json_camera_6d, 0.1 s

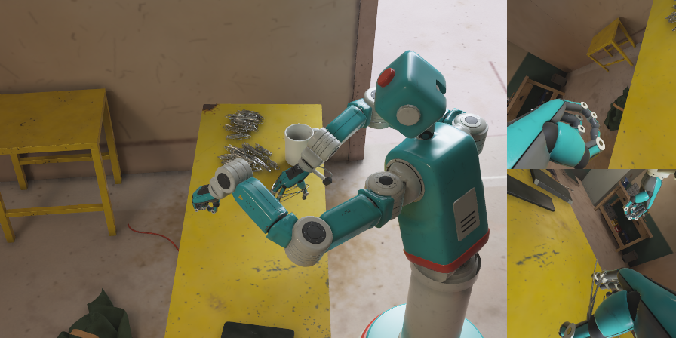R 90 71 1775, 1 76 65, -97 17 -19, 62, tips 12 -1 81, 14 71 82, 3 70 82, -8 70 80, -16 59 70. L -102 94 1651, 3 76 65, 88 28 -37, 0, tips 10 -27 72, 15 -32 72, 4 -29 45, -7 -27 40, -14 -27 36. Camera 1857, -2 -76 -65
{"right": {"position": [0.090, 0.071, 1.775], "rotation": [0.260, 0.623, -0.738, -0.966, 0.174, -0.193], "gripper": 0.062, "thumb": [0.012, -0.001, 0.081], "index": [0.014, 0.071, 0.082], "middle": [0.003, 0.070, 0.082], "ring": [-0.008, 0.070, 0.080], "little": [-0.016, 0.059, 0.070]}, "left": {"position": [-0.102, 0.094, 1.651], "rotation": [0.466, -0.587, 0.662, 0.884, 0.282, -0.371], "gripper": 0.000, "thumb": [0.010, -0.027, 0.072], "index": [0.015, -0.032, 0.072], "middle": [0.004, -0.029, 0.045], "ring": [-0.007, -0.027, 0.040], "little": [-0.014, -0.027, 0.036]}}

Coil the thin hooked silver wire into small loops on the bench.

{"right": {"position": [0.078, 0.110, 1.781], "rotation": [0.299, 0.616, -0.728, -0.952, 0.146, -0.268], "gripper": 0.063, "thumb": [0.012, -0.005, 0.080], "index": [0.015, 0.074, 0.080], "middle": [0.003, 0.072, 0.082], "ring": [-0.008, 0.071, 0.079], "little": [-0.018, 0.059, 0.071]}, "left": {"position": [-0.102, 0.094, 1.651], "rotation": [0.466, -0.588, 0.662, 0.884, 0.283, -0.371], "gripper": 0.000, "thumb": [0.012, -0.029, 0.070], "index": [0.014, -0.030, 0.071], "middle": [0.004, -0.029, 0.044], "ring": [-0.007, -0.027, 0.040], "little": [-0.014, -0.027, 0.036]}}
